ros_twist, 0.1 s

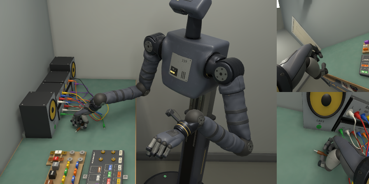R 492 -383 7, 29 15 -95, 45 -90 0, 10, tips 17 29 107, 18 65 108, 6 43 74, -10 40 66, -21 39 60. L 528 259 264, 57 0 -82, -82 0 -57, 9, tips 18 -30 106, 18 -65 108, 7 -43 74, -10 -40 66, -21 -39 59. Base. Camera 1036 760 929, -57 -66 -48, -76 64 2

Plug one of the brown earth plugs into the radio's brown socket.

right_twist: {linear: {x: 0.008, y: 0.004, z: -0.037}, angular: {x: 0.00, y: 0.00, z: 0.00}}
right_gripper: {position: 0.010}
right_thumb: {thumb_x: 0.000, thumb_y: 0.000, thumb_z: 0.000}
right_index: {index_x: 0.000, index_y: 0.000, index_z: 0.000}
right_middle: {middle_x: 0.000, middle_y: 0.000, middle_z: 0.000}
right_ring: {ring_x: 0.000, ring_y: 0.000, ring_z: 0.000}
right_little: {little_x: 0.000, little_y: 0.000, little_z: 0.000}
left_twist: {linear: {x: 0.000, y: 0.000, z: 0.000}, angular: {x: 0.00, y: 0.00, z: 0.00}}
left_gripper: {position: 0.009}
left_thumb: {thumb_x: 0.000, thumb_y: 0.000, thumb_z: 0.000}
left_index: {index_x: 0.000, index_y: 0.000, index_z: 0.000}
left_middle: {middle_x: 0.000, middle_y: 0.000, middle_z: 0.000}
left_ring: {ring_x: 0.000, ring_y: 0.000, ring_z: 0.000}
left_little: {little_x: 0.000, little_y: 0.000, little_z: 0.000}
cmd_vel: {linear: {x: 0.000, y: 0.000}, angular: {z: 0.00}}
